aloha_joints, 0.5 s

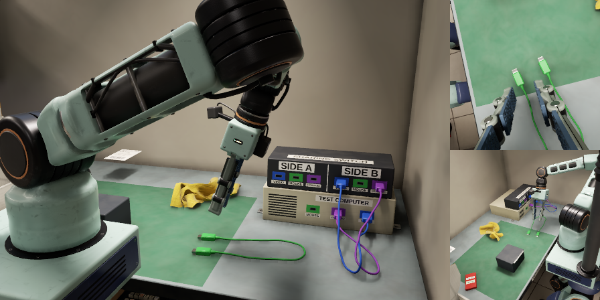R joints -75 -64 -91 123 -48 72 -82, 317 -172 942, 0 34 -94, 100 1 1, 32. Torso joints 347. Base. Camera -460 -438 1282, 91 30 -27, 31 -95 -1
[-1.304, -1.119, -1.583, 2.139, -0.833, 1.254, -1.435, 0.23, 0.347, 0.000, 0.000, 0.000]

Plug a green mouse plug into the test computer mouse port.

[-1.349, -1.165, -1.669, 2.226, -0.935, 1.207, -1.494, 0.23, 0.347, 0.000, 0.000, 0.000]
